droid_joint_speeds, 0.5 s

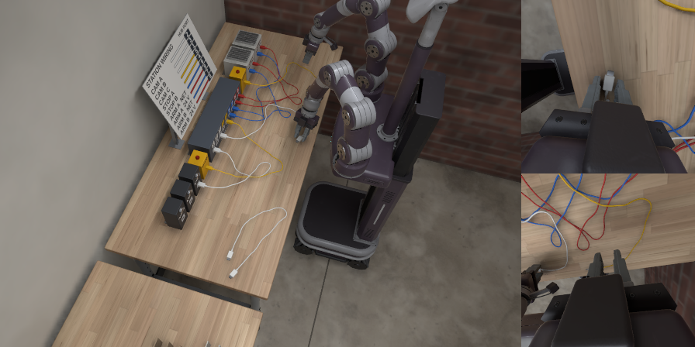R joints 27 0 14 127 12 29 -37, 349 -313 183, 22 1 -98, 0 -100 -1, 22. L joints -52 12 56 90 -28 38 148, 288 -1 21, 11 32 -94, 95 -32 0, 29. Torso joints 709. Base. Camera 131 1145 1551, 15 -50 -85, -96 -29 0

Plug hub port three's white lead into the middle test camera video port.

[0.00, 0.00, 0.00, 0.00, 0.00, 0.00, 0.00, 0.77, 0.00, 0.02, 0.01, -0.02, -0.01, -0.01, 0.01, 0.69, 0.000, 0.000, 0.000, 0.000]
